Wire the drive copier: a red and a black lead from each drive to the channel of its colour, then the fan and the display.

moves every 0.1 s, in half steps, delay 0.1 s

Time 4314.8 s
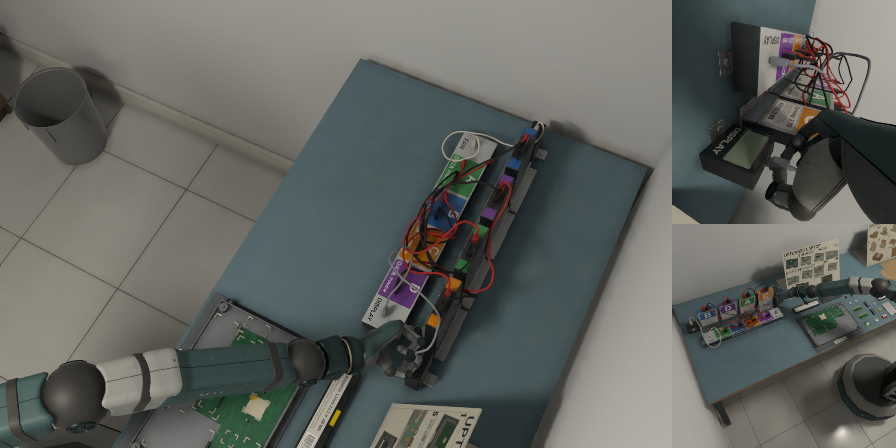C563 R514836347577553464544497590004t518533606i518559609m506544565e387766316

hold
R502500500
R502502500
R500504500
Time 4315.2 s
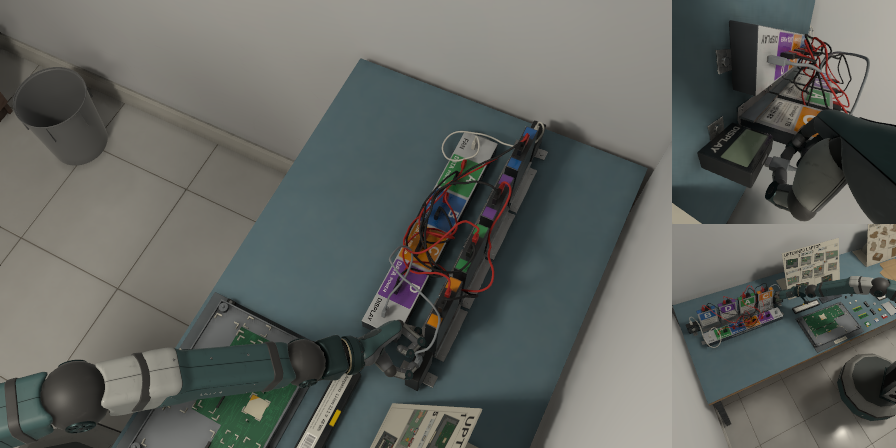C563 R514836347577553464544497590004t518533606i518559609m506544565e387766316

hold
hold
hold
R500502500
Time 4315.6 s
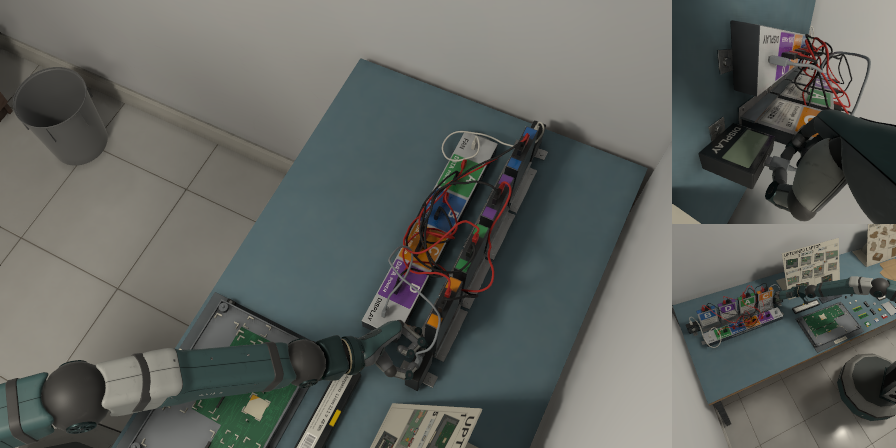C563 R514836347577553464544497590004t518533606i518559609m506544565e387766316

R500504500
hold
R500504500
R502504500t501504499i501494497
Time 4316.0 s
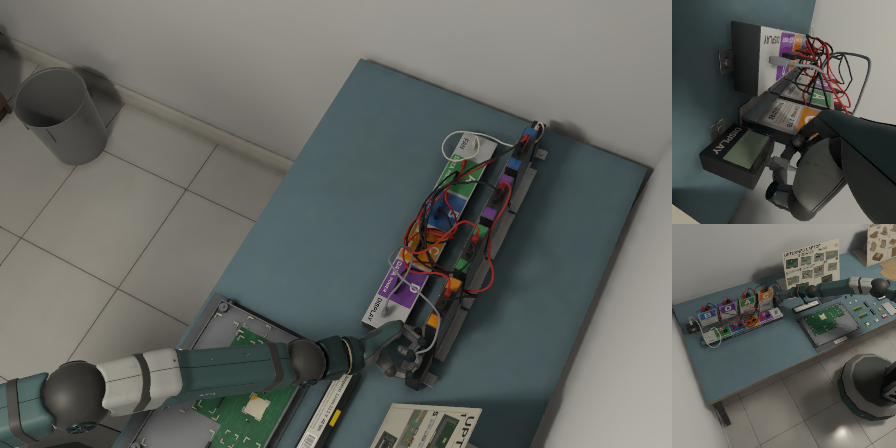C563 R514836347577553464544497590004t518533606i518559609m506544565e387767316

Rt501505498i501493496m500501499
Ri501492496m500501498
R500504500t501506498
Rt501507497i502491495
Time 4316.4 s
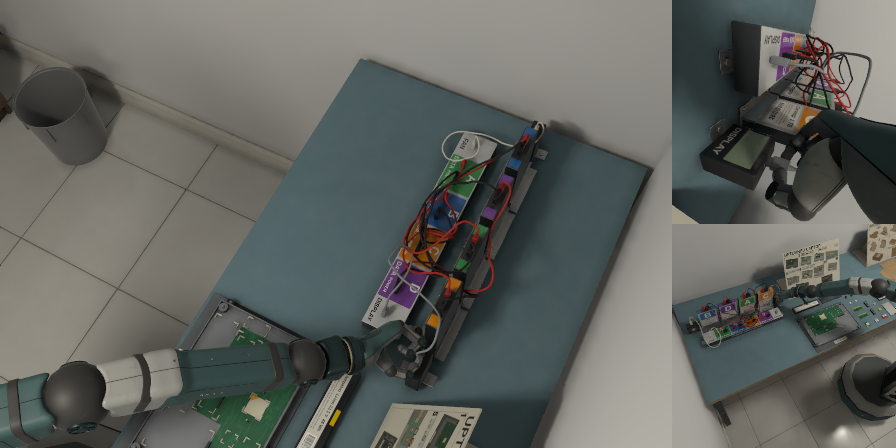C563 R514836347577553464544497590004t518533607i518559609m506545563e387767316

R498504500
R498504498
R500504496
R502504498
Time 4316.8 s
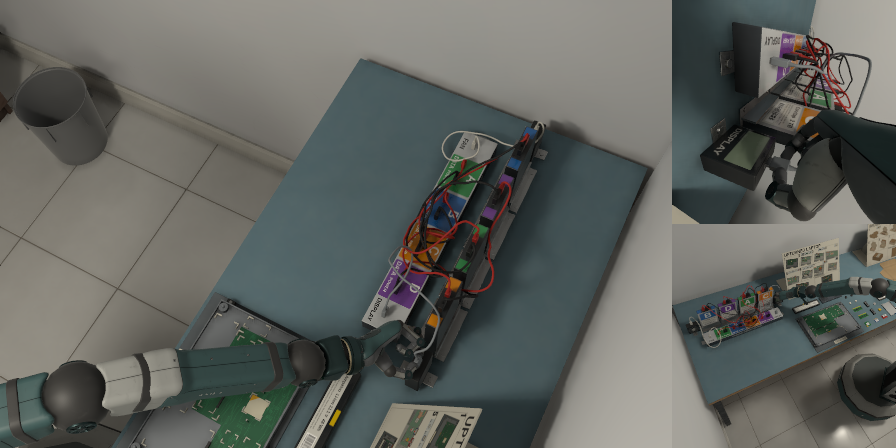C563 R514836347577553464544497590004t518533607i519559608m506545563e387767316

hold
hold
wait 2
Rt502510496i502488494
Rt502511495i502488493
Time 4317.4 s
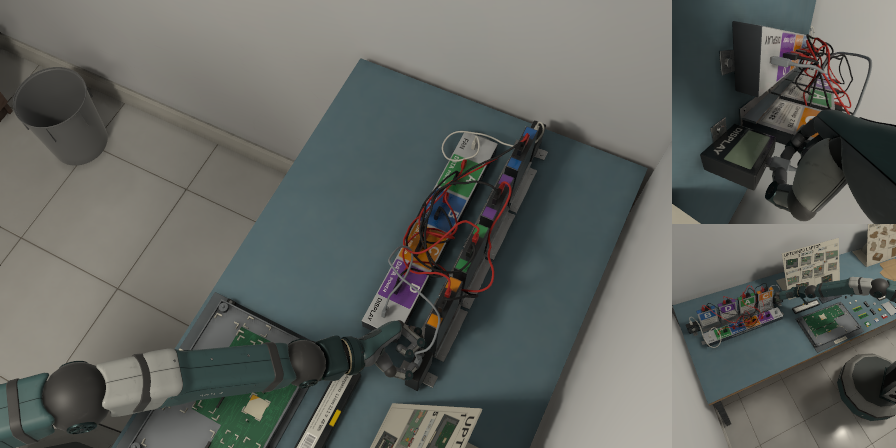C563 R514836347577553464544497590004t518533607i519559608m506545563e387767316

hold
R502506498
hold
R502506500
